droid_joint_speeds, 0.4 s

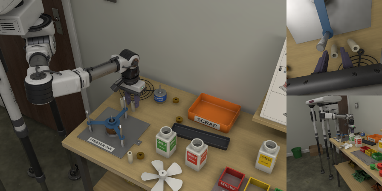R joints 72 97 -95 126 93 -81 -13, 623 -64 45, 0 0 -100, -92 40 0, 32. Torso joints 647. Base. Camera 883 -1124 998, -15 75 -64, 99 16 -5

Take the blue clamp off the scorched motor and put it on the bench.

[0.25, 0.12, 0.23, 0.03, 0.23, -0.10, -0.21, 0.55, 0.000, 0.000, 0.000, 0.000]
